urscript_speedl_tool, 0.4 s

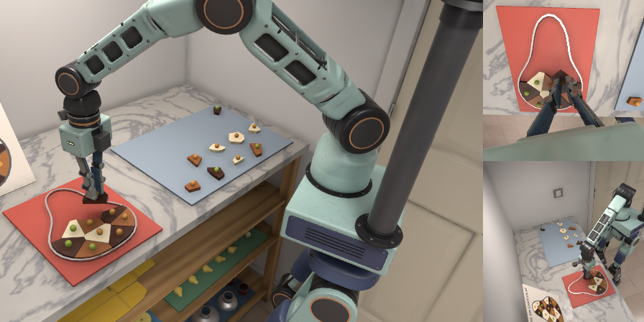R -289 633 759, 0 100 -1, 40 0 92, 12. Base. Camera 719, 5 56 82, 100 -10 0

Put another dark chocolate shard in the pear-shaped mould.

speedl(in_tool([0.021, -0.043, 0.065, -0.01, 0.00, -0.14]), a=5)
rq_move(255)
set_base([0.000, 0.000, 0.000])
